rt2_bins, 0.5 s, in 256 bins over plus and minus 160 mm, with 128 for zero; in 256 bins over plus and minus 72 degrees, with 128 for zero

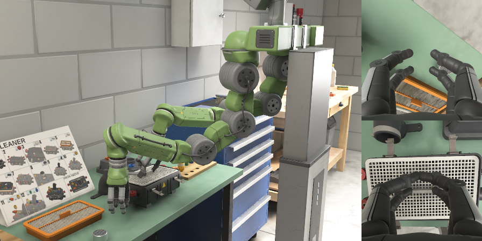R 454 274 899, 36 3 -93, -1 -100 -4, 0, tips 18 -9 139, 18 2 137, -18 27 146, -18 -26 146. L 343 558 865, 0 -1 -100, -51 86 -1, 30, tips 18 23 147, 18 -23 146, -18 -23 147, -18 23 147. Base. Camera -571 1535 1480, 55 -81 -23, -83 -56 1

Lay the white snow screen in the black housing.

0 126 130 97 124 124 128 255 128 114 137 128 146 143 128 142 142 128 113 143 128 128 128 128 128 128 194 128 128 128 128 128 128 128 128 128 128 128 128 128 128 128
